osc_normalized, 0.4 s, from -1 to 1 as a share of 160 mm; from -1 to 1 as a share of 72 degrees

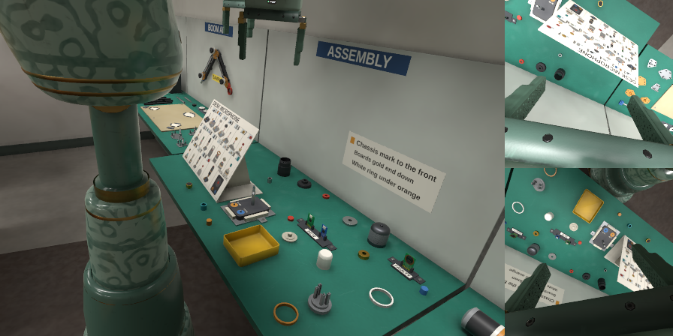R 329 -62 540, 4 5 -100, -84 55 0, 110. L 401 400 560, 0 1 -100, -42 91 1, 110. Base. Camera 36 -735 623, 34 83 -44, 94 -34 8

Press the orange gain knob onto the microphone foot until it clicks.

[-0.031, -0.098, -0.005, -0.029, 0.019, -0.021, -1.00, 0.000, 0.000, 0.000, 0.000, 0.000, 0.000, -1.00, 0.000, 0.000, 0.000]
